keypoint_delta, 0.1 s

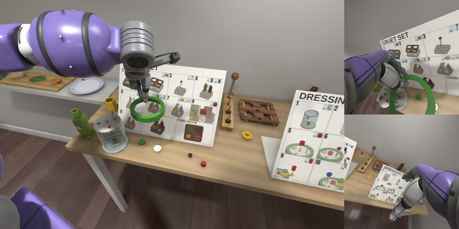R 379 97 156, 0 100 0, 47 0 88, 96, tips 15 -12 123, 21 106 124, 4 106 125, -13 107 122. L -93 301 426, 0 100 1, 37 1 -93, 6, tips 15 -34 125, 25 -54 126, 6 -56 125, -10 -42 56. Base. Head 28 42. Camera 1423, 0 67 74, 100 0 0

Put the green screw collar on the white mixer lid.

R500501500501499500501499500t500500500 L439497508497500506499500494t502483494i497510496m500506497r500500500 B500500500 E499499
